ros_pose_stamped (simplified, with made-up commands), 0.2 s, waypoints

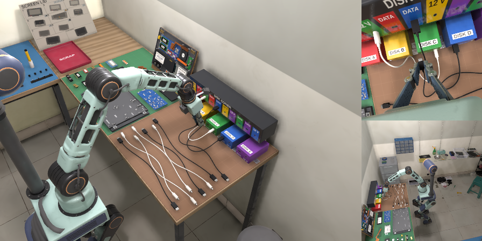R 652 34 73, 34 1 -94, 3 -100 0, 16. Base. Camera -32 -771 1082, 42 59 -69, 80 -59 -1
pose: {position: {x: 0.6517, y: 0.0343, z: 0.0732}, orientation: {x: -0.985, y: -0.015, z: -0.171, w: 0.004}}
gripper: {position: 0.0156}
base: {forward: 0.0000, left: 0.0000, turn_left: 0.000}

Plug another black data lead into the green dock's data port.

pose: {position: {x: 0.6615, y: 0.0217, z: 0.0550}, orientation: {x: -0.985, y: -0.006, z: -0.173, w: 0.002}}
gripper: {position: 0.0000}
base: {forward: 0.0000, left: 0.0001, turn_left: 0.000}
